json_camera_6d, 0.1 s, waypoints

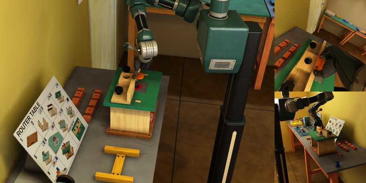R -8 -92 1790, -29 78 56, 15 -54 83, 38, tips 15 10 124, 15 81 125, 6 45 62, -10 43 56, -22 42 50. Base. Camera 1172, 3 -84 -55
{"arm": {"position": [-0.008, -0.092, 1.790], "rotation": [-0.944, -0.327, -0.038, 0.153, -0.537, 0.830], "gripper": 0.038, "thumb": [0.015, 0.010, 0.124], "index": [0.015, 0.081, 0.125], "middle": [0.006, 0.045, 0.062], "ring": [-0.010, 0.043, 0.056], "little": [-0.022, 0.042, 0.050]}, "base": [0.000, 0.000, 0.000]}

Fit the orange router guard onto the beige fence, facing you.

{"arm": {"position": [-0.008, -0.105, 1.781], "rotation": [-0.944, -0.330, -0.023, 0.164, -0.528, 0.833], "gripper": 0.041, "thumb": [0.015, 0.009, 0.124], "index": [0.015, 0.083, 0.125], "middle": [0.006, 0.044, 0.063], "ring": [-0.010, 0.043, 0.056], "little": [-0.021, 0.041, 0.051]}, "base": [0.000, 0.000, 0.001]}
